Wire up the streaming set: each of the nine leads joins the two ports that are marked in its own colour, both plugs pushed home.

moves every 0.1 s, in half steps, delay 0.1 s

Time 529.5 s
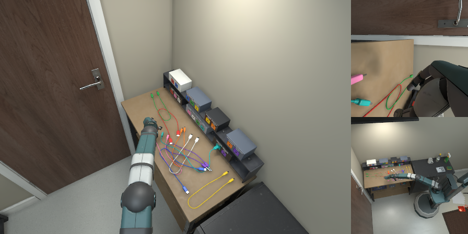C549 R478717422550570551428500569023t515522624i515575625m506543575e477641295

R451502471498494501500t500501500i500496500m500501500
R454512475498494501500t500501501m500500501
R461514480499494498500t500504500i500496500m500500501
R478510489499496498500t500500501i500500501m500500501
R492504496t501508499i501492499m500500499
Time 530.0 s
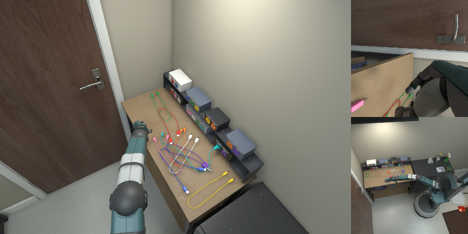C549 R466718415547571553424501565015t516526624i516568625m506544574e473636293

Rt499498501i499502501m500500501
Ri499502500
R502494496500502503500m500500501
R515478477499508508500t500498500
R532460454497516515500
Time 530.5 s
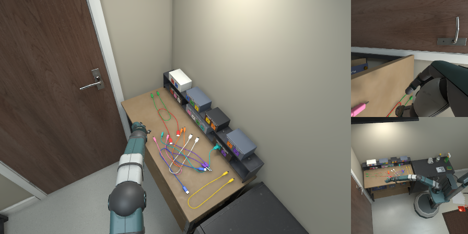C549 R466717414546572552425500566016t515525625i515569625m506544575e474633292

R551454433496526524500
R568460419497534531500
R579468410496538537500
R586472402497542538500
R590476402497544538500
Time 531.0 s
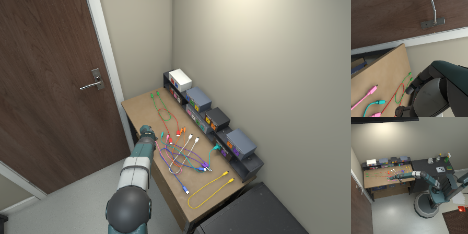C549 R482707393538584538448485584017t515524624i515569625m506544575e482611277

R593480402497546538500
R595484401499550540500
R596486399501550540500
R598486398503552539500
R598488398505554537500
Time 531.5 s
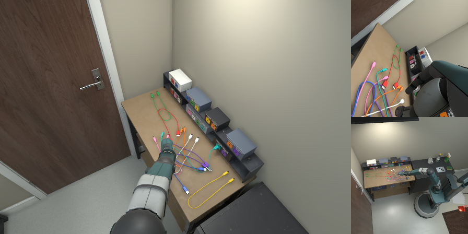C549 R505703366518595526497474596017t515524624i515569625m506544575e490597260

R598492398506554539500
R598494398507556538500
R596496397509558537500
R596498397512558534500
R596500397515560534500
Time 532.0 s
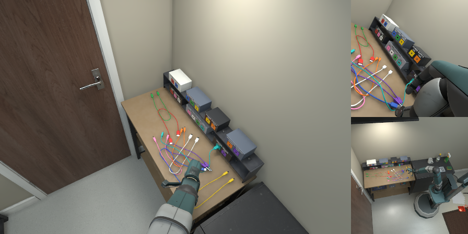C549 R528700339498595530554476581017t515524624i515569625m506544575e496590245

R595502398515560534500
R593506399515560531500
R590508402518558529500
R585512408519556526500
R580516415517552525500
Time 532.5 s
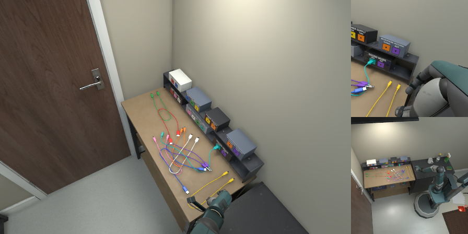C549 R551701314491587549592489537017t515524624i515569625m506544575e500588236

R571522425516546520500
R561526435515540516500
R549534450512532511500
R536538465508522509500
R522526482504512505500
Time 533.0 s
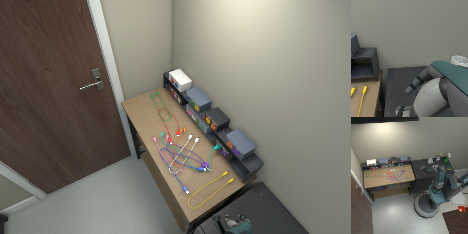C549 R566708299498578563600502500017t515524624i515569625m506544575e509590237

hold
hold
R500500497
hold
B504500501
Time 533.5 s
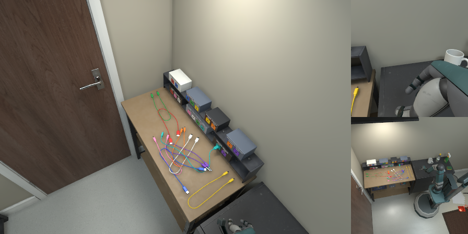C549 R568710297499577563600504497017t515524624i515569625m506544575e510591238

B511500501
B519500501
B527500501
B534500501
B541500502
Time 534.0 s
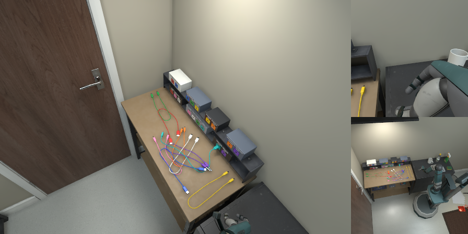C549 R563710305499577563600504498017t515524624i515569625m506544575e504591248

B547500502
B553500502
B558500502
B563500502
B566500503
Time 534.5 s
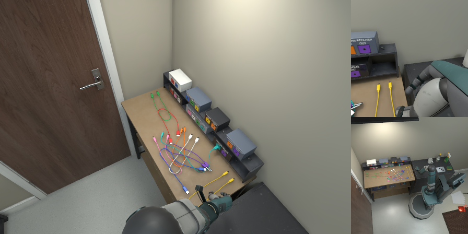C549 R548710330498577563600504498017t515524624i515569625m506544575e489591274

B568500503
B570500503
B571500502
B571500503
B571500503
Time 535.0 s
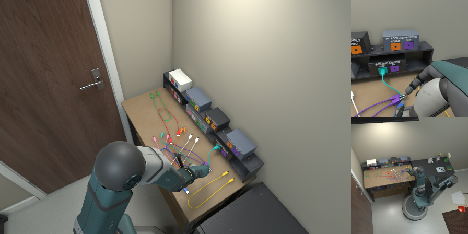C549 R528710364498577563600504499017t515524624i515569625m506544575e470591307

B569500503
B565500502
B562500502
B558500502
B553500502
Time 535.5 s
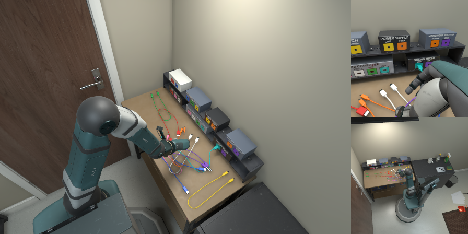C549 R509710395497577563600504500017t515524624i515569625m506544575e451591337

B547500502
B541500502
B534500501
B527500501
B519500501
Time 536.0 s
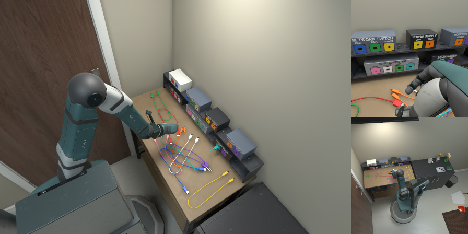C549 R496710415497577563600504500017t515524624i515569625m506544575e440591355

B511500500
hold
hold
R491518484502502499500 B500500500
R481536472504502495500
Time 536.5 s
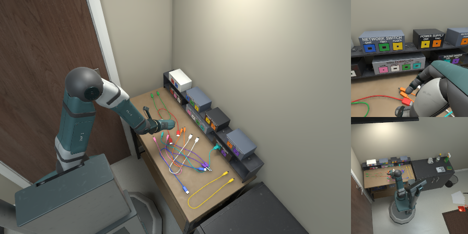C549 R494710419497577563600503500017t515524624i515569625m506544575e439592358

R482548476504502495500
R487552482503502498500
R491546492502500499500
R495538496
R497522500502500499500
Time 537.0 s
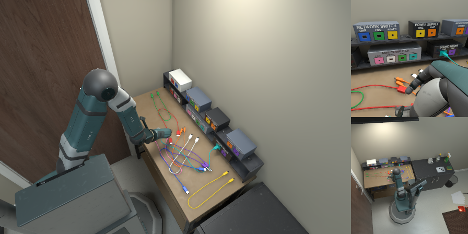C549 R490723414500576565600501500017t515524624i515569625m506544575e449599366

hold
hold
hold
hold
hold
R503500500
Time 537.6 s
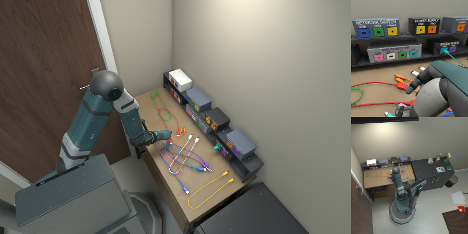C549 R490725414500575566600500499017t515524624i515569625m506544575e450600367

hold
hold
hold
R493520510500496500500
R485540524500492500500
R485548526502492499500
